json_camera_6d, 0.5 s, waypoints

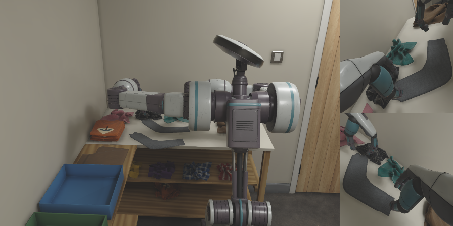R 96 7 2187, 0 91 41, -9 -41 91, 47, tips 22 24 153, 30 92 154, 6 92 154. L -156 -9 2303, 0 92 39, -75 26 -60, 47, tips 22 -24 153, 30 -91 154, 6 -92 154. Base. Camera 1815, 0 -91 -41
{"right": {"position": [0.096, 0.007, 2.187], "rotation": [-0.996, 0.038, -0.080, -0.089, -0.411, 0.907], "gripper": 0.047, "thumb": [0.022, 0.024, 0.153], "index": [0.030, 0.092, 0.154], "middle": [0.006, 0.092, 0.154]}, "left": {"position": [-0.156, -0.009, 2.303], "rotation": [0.659, 0.293, -0.693, -0.753, 0.262, -0.604], "gripper": 0.047, "thumb": [0.022, -0.024, 0.153], "index": [0.030, -0.091, 0.154], "middle": [0.006, -0.092, 0.154]}, "base": [0.000, 0.000, 0.000]}

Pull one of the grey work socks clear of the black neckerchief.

{"right": {"position": [0.096, 0.057, 2.215], "rotation": [-0.998, 0.025, -0.050, -0.056, -0.412, 0.910], "gripper": 0.041, "thumb": [0.021, 0.025, 0.153], "index": [0.030, 0.090, 0.155], "middle": [0.006, 0.091, 0.155]}, "left": {"position": [-0.158, 0.028, 2.322], "rotation": [0.614, 0.310, -0.726, -0.789, 0.246, -0.563], "gripper": 0.040, "thumb": [0.021, -0.026, 0.153], "index": [0.030, -0.090, 0.155], "middle": [0.006, -0.090, 0.155]}, "base": [0.000, 0.000, 0.000]}
